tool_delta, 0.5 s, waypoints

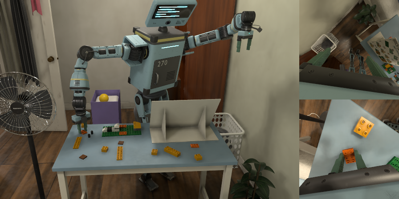R -443 815 1457, 0 100 0, 71 0 70, 32. L 628 316 1675, 0 100 0, -77 0 -64, 110. Base. Camera 828, 0 38 93, 100 0 0

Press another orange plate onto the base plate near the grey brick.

R499503472500500495468 B500500500
